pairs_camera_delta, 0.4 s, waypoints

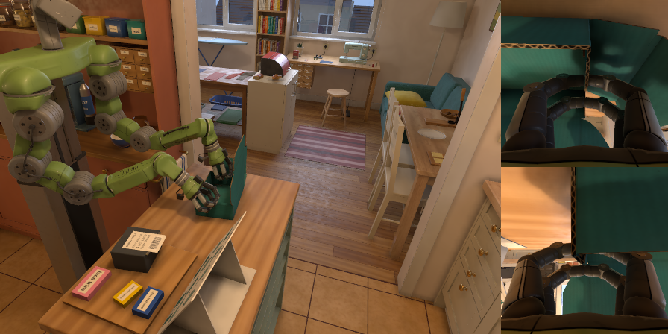R -132 147 1214, 75 63 21, 18 -50 85, 7, tips 19 -11 128, 18 12 129, -18 5 126, -18 -5 127. L -102 48 1411, 37 83 41, 17 -50 85, 0, tips 19 8 130, 18 -6 130, -18 -5 129, -18 5 129. Base. Camera 808, 3 -86 -51

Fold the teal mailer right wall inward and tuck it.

R: position x=-2 y=+22 z=+12 rotation rx=-4.7 ry=-0.9 rz=+1.1 grip=-7 thumb thumb_x=+0 thumb_y=+7 thumb_z=-3 index index_x=+0 index_y=-15 index_z=-8 middle middle_x=+0 middle_y=-8 middle_z=-5 ring ring_x=+0 ring_y=+9 ring_z=-6 | L: position x=-1 y=+4 z=+2 rotation rx=+0.3 ry=-0.3 rz=+0.5 grip=+1 thumb thumb_x=+0 thumb_y=-10 thumb_z=-8 index index_x=+0 index_y=+14 index_z=-9 middle middle_x=+0 middle_y=+14 middle_z=-9 ring ring_x=+0 ring_y=-14 ring_z=-8 | base forward=+0 left=+0 turn_left=+0.0
